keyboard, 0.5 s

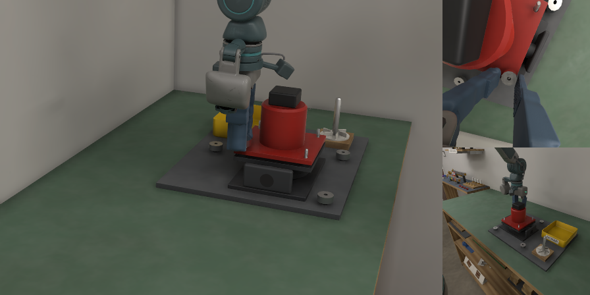R 43 401 1067, 0 100 0, -23 0 -97, 31. Camera 488, 1 36 93, 100 -4 0

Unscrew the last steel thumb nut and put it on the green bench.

> d8 s2 q37 x31
